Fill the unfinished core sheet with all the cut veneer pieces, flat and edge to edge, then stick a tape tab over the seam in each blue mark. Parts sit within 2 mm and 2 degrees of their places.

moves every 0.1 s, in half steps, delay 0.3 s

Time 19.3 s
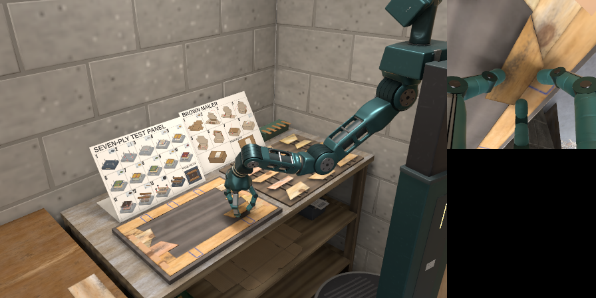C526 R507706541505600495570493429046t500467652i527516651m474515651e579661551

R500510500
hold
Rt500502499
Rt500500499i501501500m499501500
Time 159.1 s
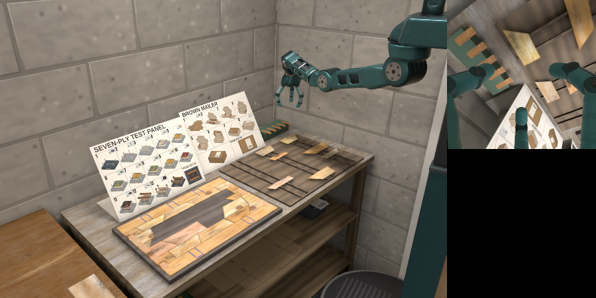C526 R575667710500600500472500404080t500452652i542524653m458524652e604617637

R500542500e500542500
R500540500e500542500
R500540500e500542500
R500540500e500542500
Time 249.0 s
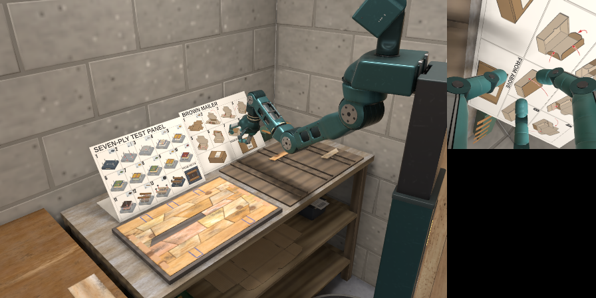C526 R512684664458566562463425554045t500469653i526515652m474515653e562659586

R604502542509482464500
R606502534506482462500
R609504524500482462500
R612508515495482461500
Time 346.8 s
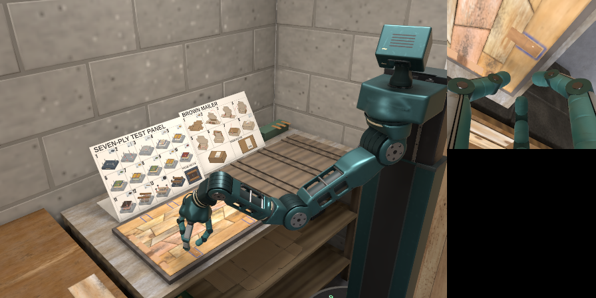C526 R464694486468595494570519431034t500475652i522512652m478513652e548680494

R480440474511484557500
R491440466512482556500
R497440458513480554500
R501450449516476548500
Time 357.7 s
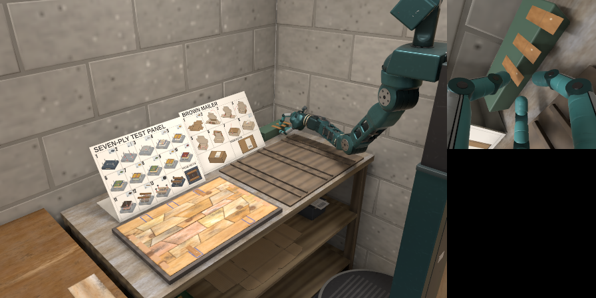C526 R570704724442557558540582460034t500475652i522512652m478513652e630680621

hold
hold
hold
R502498501
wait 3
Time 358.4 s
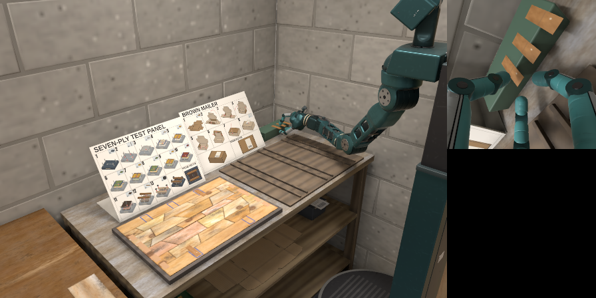C526 R570704724441557558541582460034t500475652i522512652m478513652e631680621

R494504504
R489506508
R485506512
R484506514
R487506511
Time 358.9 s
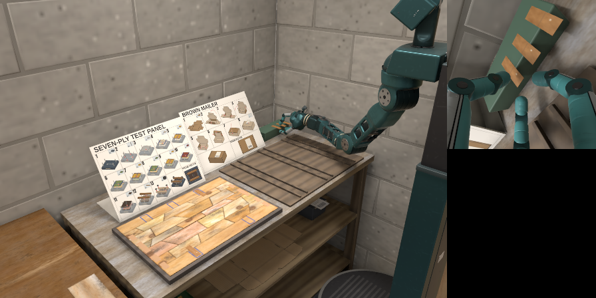C526 R570704725441557558540582460034t500475652i522512652m478513652e630679622

R492504507
hold
hold
hold
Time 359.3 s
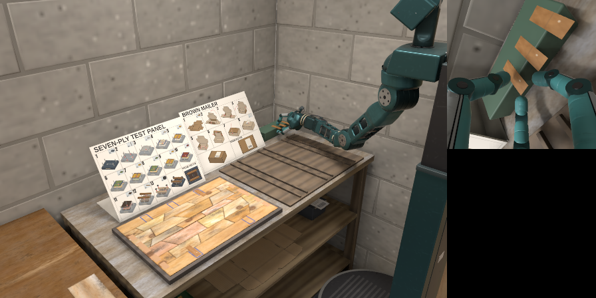C526 R567706727441557557540582460034t500475652i522512652m478513652e628676625

Rt500502500i498499500m502499500
Rt500508500i493496500m507496500
Rt500504500i498499500m503498500
Ri498499499m502499499
Rt500502500i498499500m501499500
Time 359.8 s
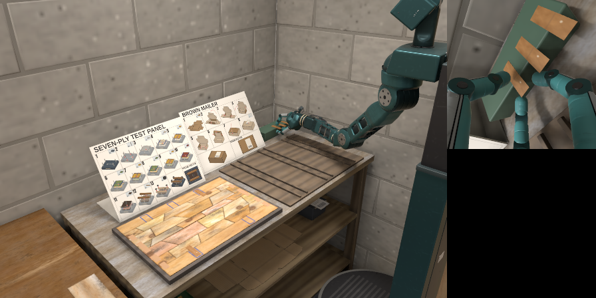C526 R567706728441557558541582460032t500476652i521512652m479512652e628676626

Rt500505500i497498500m504498500
Rm503498501
Rt500504500i496498500m504498500
Rt500501499i498499499m502499499
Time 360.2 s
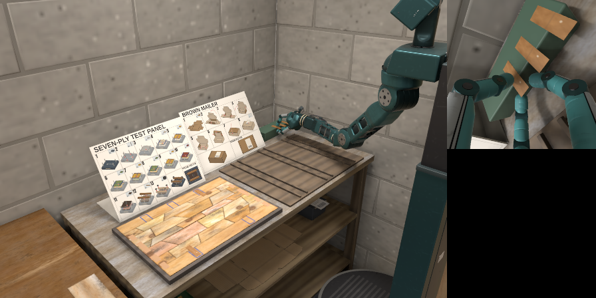C526 R567706728441557558541582460023t500480652i517510652m482510652e628676625

Rt500501499i498499499m502499499
Ri499500500
R500496500t500501500m501499500
R500492500t500500501i500500501m500500501
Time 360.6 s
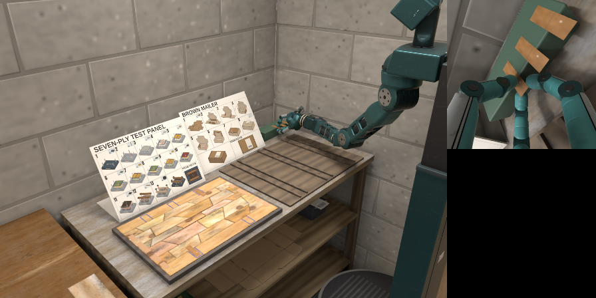C526 R567706728441557558541582460014t500485652i513508651m486508652e628676625

Rt500503501i497498501m503498501
Rt500503501
Rt500502500i498499500m502499500
Rt500502499i497498498m503498498
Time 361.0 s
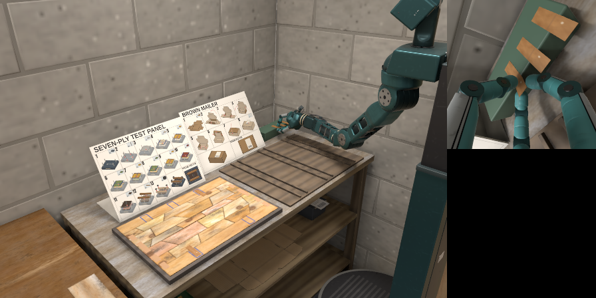C526 R567705728441557558541582460014t500485652i513508652m487508652e628676625

Rt500502500i498499500m502499500
R500498500t500502499i498499499m502499499
hold
R500496500i498499499m502499499
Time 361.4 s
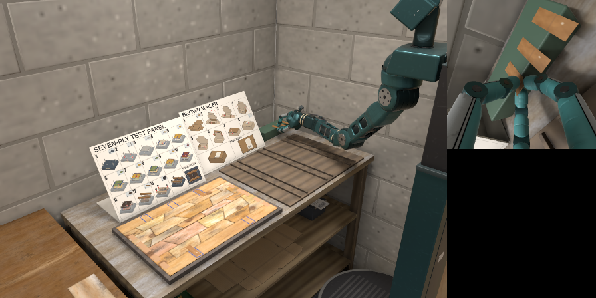C526 R567705728441557558541582460006t500489652i510506652m490506652e628676625

R500490500t500501500
R500484500
R500476500
R503470499
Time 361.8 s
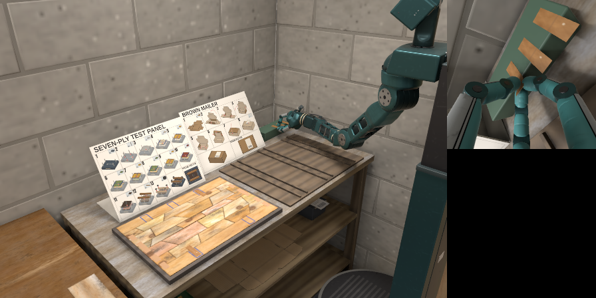C526 R567704728441557558541582460004t500489652i509505652m491505652e628676625

R508464493
R514462485
R520468479
R522476480
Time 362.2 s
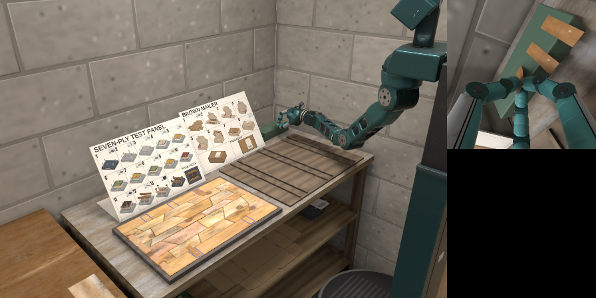C526 R567697727442557558541582460004t500489652i508505652m491505652e629677624

R514486485
R506492492
hold
hold
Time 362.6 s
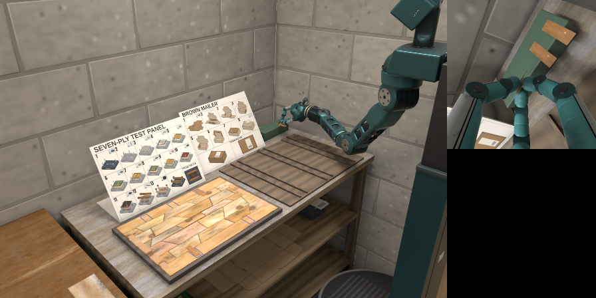C526 R571692723442557558541582460004t500489652i508505652m491505652e631681620

hold
R494488495505500503500
R482474486509500505500
R457460474512500506500
R433452464515500510500
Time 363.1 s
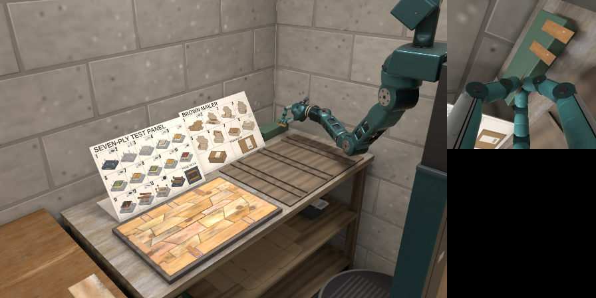C526 R572691723441557558540582460004t500489652i508505652m491505652e631681619

R415450456516500513500
R406450452513498514500
R407454445511498513500
R409458440511500514500
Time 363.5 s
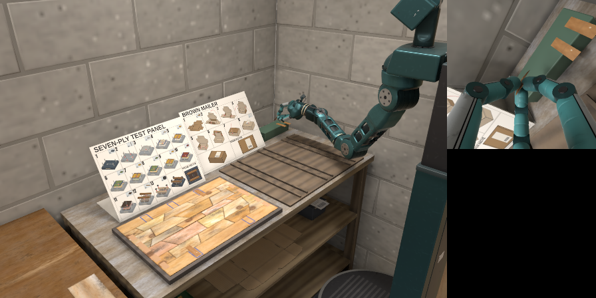C526 R561682717438547563535588468004t500489652i508505652m491505652e626683614

R409462433508500515500
R413466433504500513500t500502499
R433472443502500510500
R451480455501498507500
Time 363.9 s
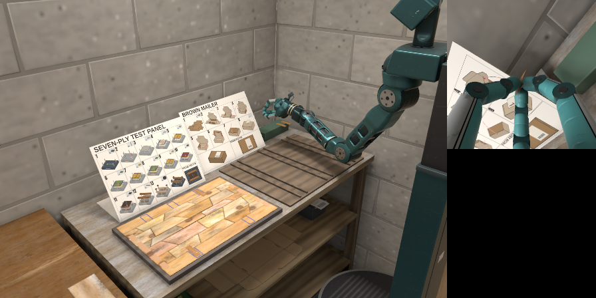C526 R540672705434535566526594476004t500489652i508505652m491505652e619684609

R466486465500498504500t500501500
R481490479
R493496492499500502500
hold
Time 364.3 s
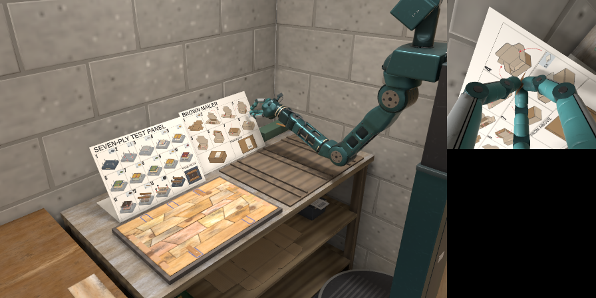C526 R528668694431530566520595477004t500490652i508505652m491505652e614684605

hold
hold
R491494491501500503500
R476490476500500504500
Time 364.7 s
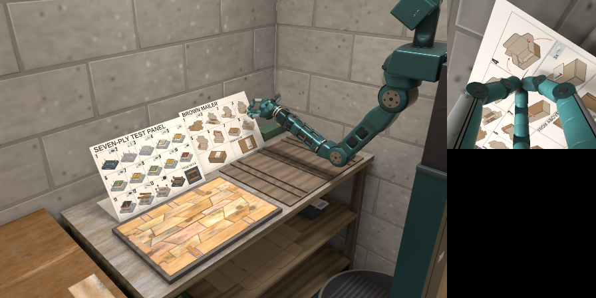C526 R525666691431529566519596477004t500490653i508505652m491505652e613684604

R455488457499500506500
R439490439496500507500
R431492424495500506500
R430496417493500505500
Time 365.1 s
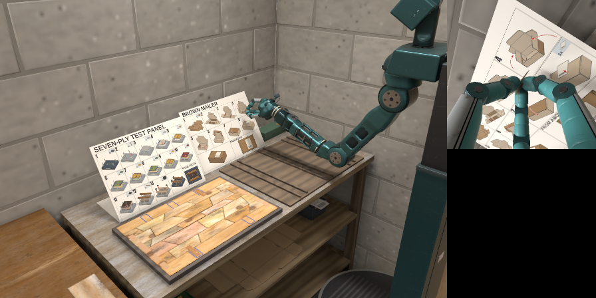C526 R522665688430528566517596477004t500490653i508505652m491505652e611684602

R433500412491500504500
R437504407490502502500
R444508404490502502500
R448510399489500499500
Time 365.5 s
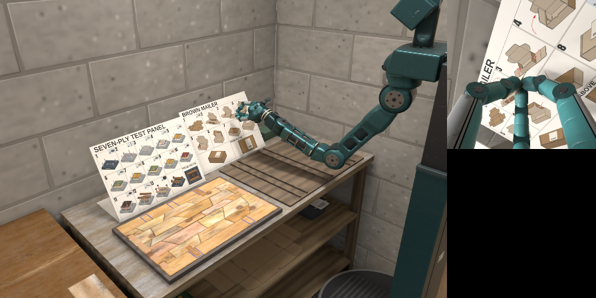C526 R507664671429528565512595473004t500490653i508505652m491505652e604682595

R455514398489498499500
R460516399488500496500
R466518395488500496500
R471518395489500495500
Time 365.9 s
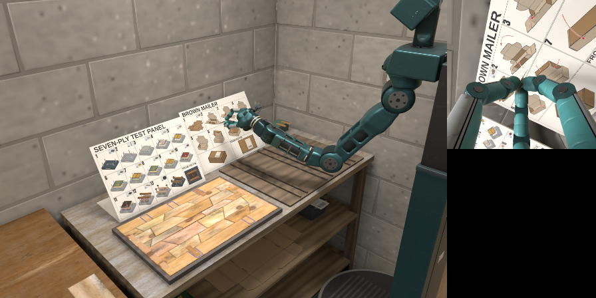C526 R495665650429532563512593465004t500490653i508505652m491505652e598681586

R477524392488500492500
R483524392488498492500
R489524393488498492500
R494524393489498490500
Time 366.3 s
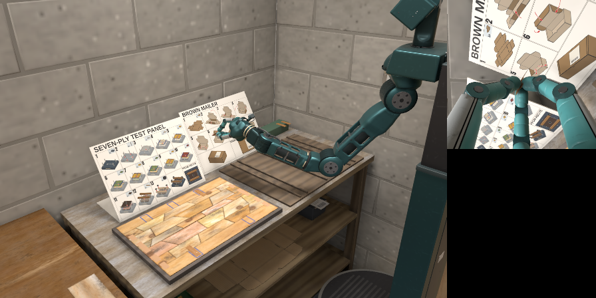C526 R489669630430538560514590459004t500490653i508505652m491505652e595680579

R499526392490498488500
R506528393490500488500
R513528392491500486500
R517530392492498485500
